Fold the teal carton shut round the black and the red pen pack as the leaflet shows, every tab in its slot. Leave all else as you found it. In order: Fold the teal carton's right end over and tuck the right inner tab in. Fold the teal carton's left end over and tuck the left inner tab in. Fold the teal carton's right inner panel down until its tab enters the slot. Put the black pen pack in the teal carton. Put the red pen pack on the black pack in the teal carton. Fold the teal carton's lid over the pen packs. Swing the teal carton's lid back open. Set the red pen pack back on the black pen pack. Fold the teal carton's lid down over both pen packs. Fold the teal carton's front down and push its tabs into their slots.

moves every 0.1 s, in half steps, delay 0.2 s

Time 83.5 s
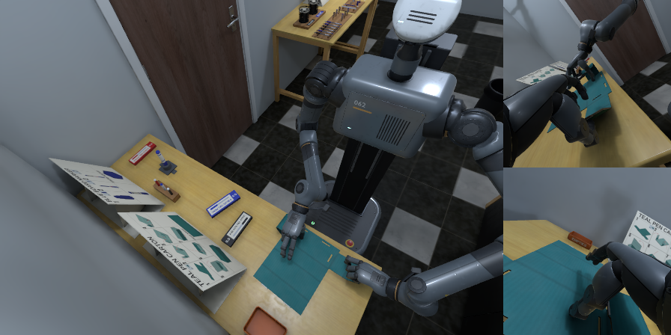C553 R513742331495591458442463427096t517491621i529605624m506607625r487540567e538707458 L562741306466592522576540449027t518483608i527424609m506456575r487460567e662663312

L456460531487500480500t499500500e472444469
L449468536484500475500
L446476538482500473500
L446486541481500472500
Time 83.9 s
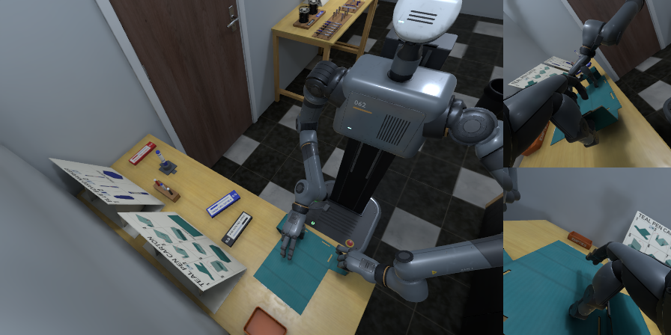C553 R513742331495591458442463427096t518491621i529605624m506607625r487540567e538707458 L555732312475595516579530447027t517484608i527424609m506456575r487460567e660654307

L449496539480500470500
Rr500501500 L452504533480500470500
R496520495 L464508522482498473500t501499500
L480506510487498480500
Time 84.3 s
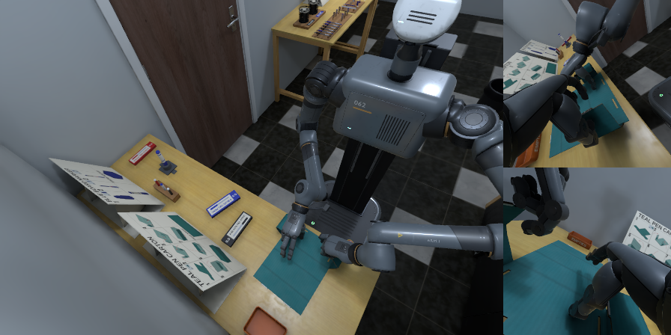C553 R513742331495591458442463427096t518491621i529605624m506607625r487540567e538707458 L544729321499600500583501444027t517484608i527424609m506456575r487460567e645645301

L517494482498498497500e512482499
Rr500499500 L549480455508500514500
Rt502501501 L565472443515500524500
L567474442519500526500
